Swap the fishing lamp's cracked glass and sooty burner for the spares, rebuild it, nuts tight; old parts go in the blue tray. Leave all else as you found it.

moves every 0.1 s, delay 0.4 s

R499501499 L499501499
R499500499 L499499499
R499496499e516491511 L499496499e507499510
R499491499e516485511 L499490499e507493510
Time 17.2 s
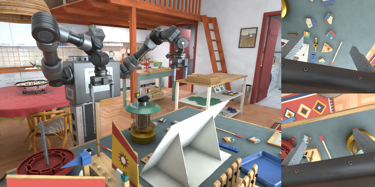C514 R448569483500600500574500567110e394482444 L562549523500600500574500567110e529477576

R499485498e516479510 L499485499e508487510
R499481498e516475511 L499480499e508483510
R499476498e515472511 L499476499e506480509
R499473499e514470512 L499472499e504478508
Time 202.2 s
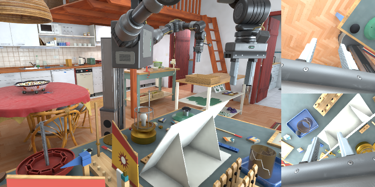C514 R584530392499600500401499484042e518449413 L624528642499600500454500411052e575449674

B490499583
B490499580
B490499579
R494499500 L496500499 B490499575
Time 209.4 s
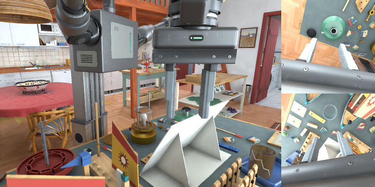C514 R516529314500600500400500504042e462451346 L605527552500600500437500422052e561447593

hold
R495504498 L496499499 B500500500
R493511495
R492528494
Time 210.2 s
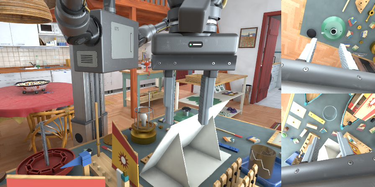C514 R515532313500600500400500504042e461451345 L606527551500600500437500423052e562448593

R495564497e515543498
R496562497e517540501
R498563498e521541504
R499562499e523540507
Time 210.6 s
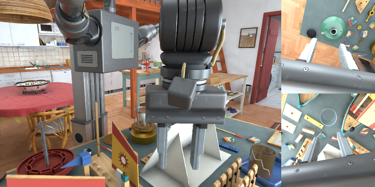C514 R513553312499600500400499504042e459463341 L606528551500600500437500423052e562448593

R498561500
R498551500
R499538499
R499521499 L496500498
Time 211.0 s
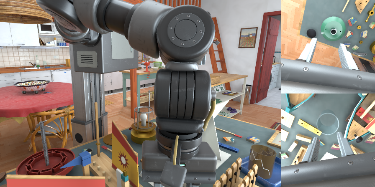C514 R512576311499600500400499504042e461481339 L606528551500600500437500423052e562448593

hold
R499502500
hold
hold
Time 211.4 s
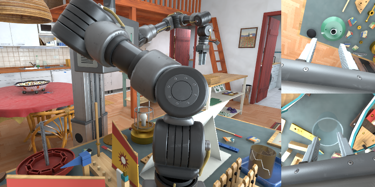C514 R512594311499600500400499504042e465494341 L606528551500600500437500423052e562448593

hold
hold
R498501500
hold
hold
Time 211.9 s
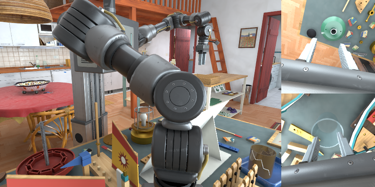C514 R512595311499600500400499504042e465496341 L606528551500600500437500423052e562448593

hold
hold
R500511499
R501520499
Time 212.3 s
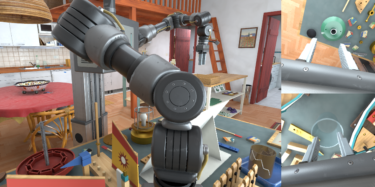C514 R512595312499600500400499504042e465496341 L606528551500600500437500423052e562448593

R501527500
R500526500
R499520500
R499512499500500499518
R499506499
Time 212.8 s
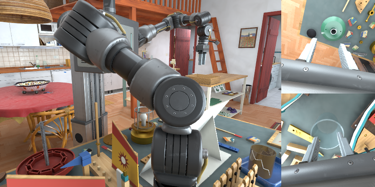C514 R512598312499600500400499504042e466498342 L606528551500600500437500423052e562448593

hold
hold
hold
hold
